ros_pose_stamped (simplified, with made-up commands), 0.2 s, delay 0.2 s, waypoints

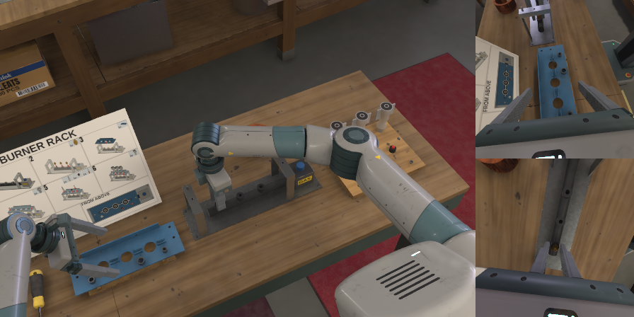R 677 55 60, -1 0 -100, -100 -6 1, 28. L 647 376 80, 0 -56 -83, -100 0 0, 120. Base. Camera -32 235 1162, 58 -21 -78, -41 -91 -6
right_pose: {position: {x: 0.6774, y: 0.0547, z: 0.0599}, orientation: {x: 0.729, y: -0.685, z: -0.002, w: 0.003}}
right_gripper: {position: 0.0276}
left_pose: {position: {x: 0.6475, y: 0.3758, z: 0.0804}, orientation: {x: 0.674, y: -0.677, z: 0.207, w: 0.209}}
left_gripper: {position: 0.1200}
base: {forward: 0.0000, left: 0.0000, turn_left: 0.000}

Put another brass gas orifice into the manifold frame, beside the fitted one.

right_pose: {position: {x: 0.6761, y: 0.0534, z: 0.0972}, orientation: {x: 0.785, y: -0.619, z: -0.002, w: 0.002}}
left_pose: {position: {x: 0.6473, y: 0.3758, z: 0.0806}, orientation: {x: 0.672, y: -0.681, z: 0.209, w: 0.204}}
base: {forward: 0.0006, left: 0.0006, turn_left: 0.000}
